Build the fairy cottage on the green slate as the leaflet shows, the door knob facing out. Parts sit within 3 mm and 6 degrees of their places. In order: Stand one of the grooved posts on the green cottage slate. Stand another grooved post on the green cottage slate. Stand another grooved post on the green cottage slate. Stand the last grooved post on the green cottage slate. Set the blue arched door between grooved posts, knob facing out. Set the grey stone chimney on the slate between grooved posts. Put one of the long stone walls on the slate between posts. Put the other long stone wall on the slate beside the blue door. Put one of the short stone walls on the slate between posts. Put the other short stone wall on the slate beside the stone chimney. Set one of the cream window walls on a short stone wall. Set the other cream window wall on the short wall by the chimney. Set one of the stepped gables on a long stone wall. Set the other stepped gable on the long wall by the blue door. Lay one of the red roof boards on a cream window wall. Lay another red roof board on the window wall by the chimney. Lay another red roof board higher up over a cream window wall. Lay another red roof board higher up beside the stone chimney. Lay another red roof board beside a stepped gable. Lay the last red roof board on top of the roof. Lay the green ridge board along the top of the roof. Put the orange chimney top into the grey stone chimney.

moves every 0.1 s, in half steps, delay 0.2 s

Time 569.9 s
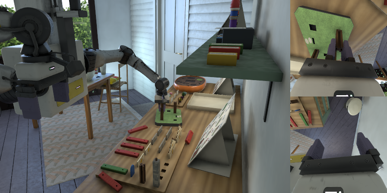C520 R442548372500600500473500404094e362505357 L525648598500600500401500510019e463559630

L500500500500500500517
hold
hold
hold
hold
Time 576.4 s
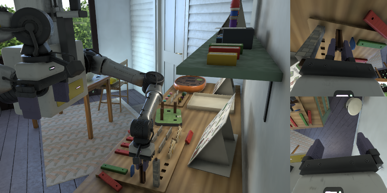C520 R442548372500600500473500404094e362505357 L493649448500600500407500536020e508580526

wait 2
L500490500
L500476500
L500460500
L501450502
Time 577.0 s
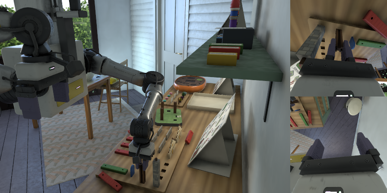C520 R442548372500600500473500404094e362505357 L493646448500600500407500536019e508578526

L507454517e512466518
L514466539500498500500
L523478566500496500500
L531488585500496500500
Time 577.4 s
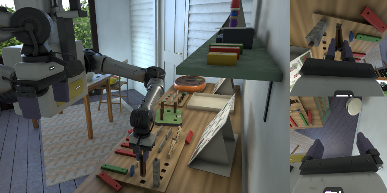C520 R442548372500600500473500404094e362505357 L495637452500600499407500536019e511572531

L536494596501494502500
L538494602501494502500
L536494603502494499500e497478603
L536494603502494499500e491476598
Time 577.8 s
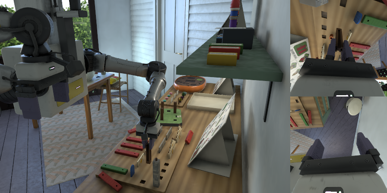C520 R442548372500600500473500404094e362506357 L502635473500600499405500532019e512569552

L538494602500496500500
L538494602501496502500
L537498605501494502500
L538500602500494500500
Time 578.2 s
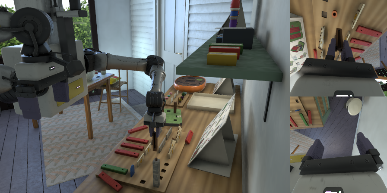C520 R442548372500600500473500404094e362505357 L510633496500600500404500529019e509565575

L538500602500494500500e461484589
L538500602500494500500e458482584
L538500602502494499500e456482578
L536500603502494499500
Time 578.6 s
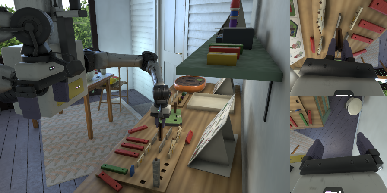C520 R442548372500600500473500404094e362505357 L520633521500600499403500524019e500562594

L538500602500496500500
L539500604500496500500
L538500602500494500500
L536500603500494500500
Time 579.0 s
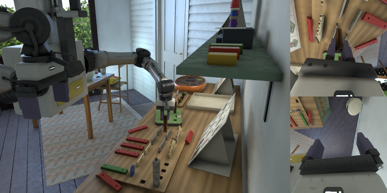C520 R442548372500600500473500404094e362505357 L528633544500600499402500520019e490560609

L536502603502494499500
L538502602502494499500e467492530
L539504604500494500500e472492524
L539508604500494500500e476492521
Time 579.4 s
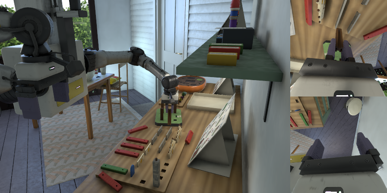C520 R442548372500600500473500404094e362505357 L535633564500600500401500516019e481559618

L538510602500494500500
L536508599502494499500
L529516582502496499500
L523526562
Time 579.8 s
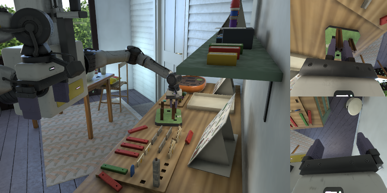C520 R442548372500600500473500404094e362506357 L544635587500600500401500512019e476558622

L515530536500498500500
L506526513
L499518503
L500508500
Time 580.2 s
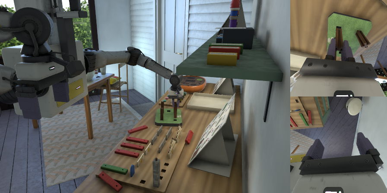C520 R442548372500600500473500404094e362506357 L547641596500600499401500510019e477560621

hold
hold
hold
L500500500
hold
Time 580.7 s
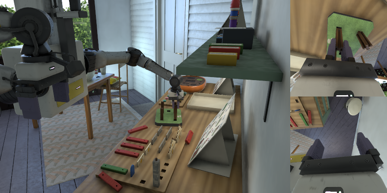C520 R442548372500600500473500404094e362506357 L547642596500600500401500510019e477561621

hold
L500502500
L500506500
L499508498500502500500
L499508498
L500508500
L501510502
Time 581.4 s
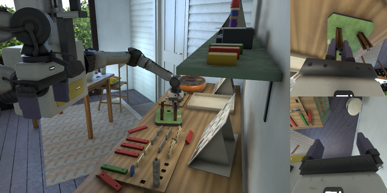C520 R442548372500600500473500404094e362506357 L547644595500600500401500511019e478561620

L500510500
L500508500
L500508500
L500510500
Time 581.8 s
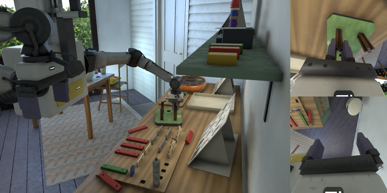C520 R442548372500600500473500404094e362506357 L547646595500600500401500511019e478562620

L500508500
L500508500
hold
L500502500
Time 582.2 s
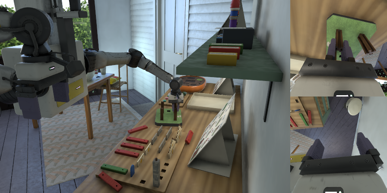C520 R442548372500600500473500404094e362506357 L547648596500600500401500511019e479563619

hold
hold
L500500500500500500517
hold
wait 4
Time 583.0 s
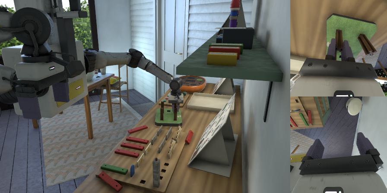C520 R442548372500600500473500404094e362506357 L547648596500600500401500511027e479563619

hold
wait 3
L500490500
L500476500
L500458500
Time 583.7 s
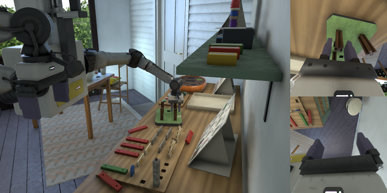C520 R442548372500600500473500404094e362506357 L547647595500600499401500511036e479563619

L497448495500500500492
L486462473e491480508
L475484449500502500500
L466498424500504500500
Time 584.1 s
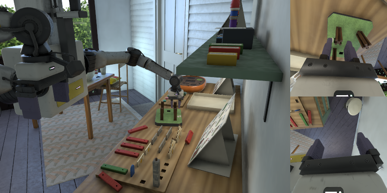C520 R442548372500600500473500404094e362506357 L546638594500600500401500511036e476559622

L457502411500506500500
L454504403500506500500
L453506402500506500500
L452506400500506500500e529504475
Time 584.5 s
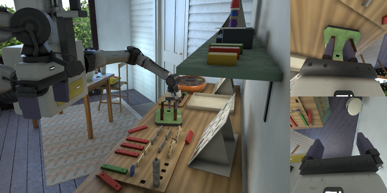C520 R442548372500600500473500404094e362505357 L538638577501600500401501515028e477559621

L452506400498506501500e533500473
L454504400498506501500e537510465
L452504400501506502500e539514461
L452506400501506502500e543514454
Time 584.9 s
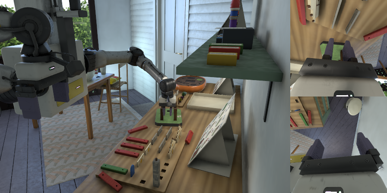C520 R442548372500600500473500404094e362505357 L528639555500600500402501519028e484561615

L453506402500506500500e544514451
L453504402e546516443
L453504402498504501500e546520435
L453506399498506501500e546522428
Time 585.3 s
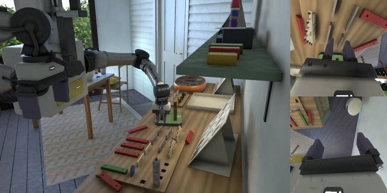C520 R442548372500600500473500404094e362505357 L517640533500600500403500523028e494564603

L452506400500506500500e545520421
L452504400500506500500e543520413
L453506402500506500500e538522409
L453506402500506500500e533524405
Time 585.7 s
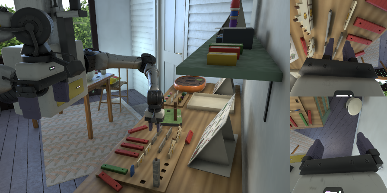C520 R442548372500600500473500404094e362505357 L506641511500600500404500527028e504569586

L453506402498506501500e526524400
L453504402498506501500
L453504399500506500500
L452504400500506500500
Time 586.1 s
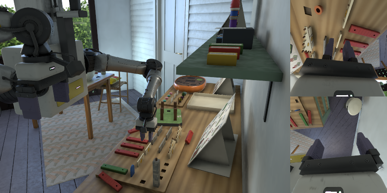C520 R442548372500600500473500404094e362505357 L496642489500600500405500531028e510574564

L454506403500506500500
L459512414
L466518429499504498500
L478526457
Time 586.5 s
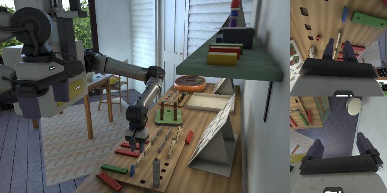C520 R442548372500600500473500404094e362505357 L485644466500600501406500535028e510579541

L489530481e493510476
L497522495e497504492
L502510499e498506501
hold
